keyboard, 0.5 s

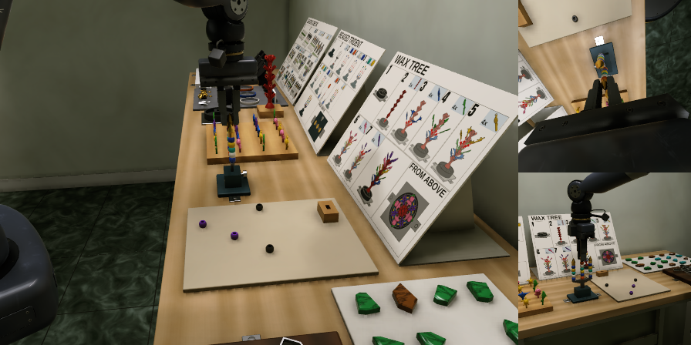R -63 262 817, 0 100 0, -99 0 -17, 13. Base. Camera 420, 0 43 90, 100 1 0

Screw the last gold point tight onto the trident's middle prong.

> e36 x13
